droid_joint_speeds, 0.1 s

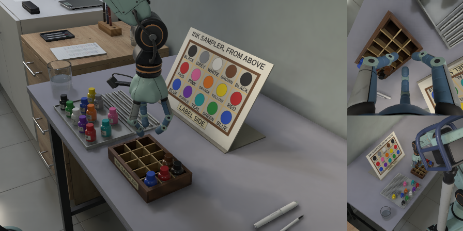R joints -7 39 96 -2 37 -36, 508 61 840, 0 0 -100, 72 69 0, 35, tips 0 -25 147, 22 13 146, -22 13 147. Torso joints 274. Base. Camera 479 -731 1343, 10 86 -51, 100 -9 4

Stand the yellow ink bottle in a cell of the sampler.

[-0.45, -0.15, 0.35, -0.12, -0.19, 0.56, 0.75, 0.000, 0.000, 0.000, 0.000, 0.000, 0.000, 0.000, 0.000, 0.000, 0.000, 0.000, 0.000, 0.00]
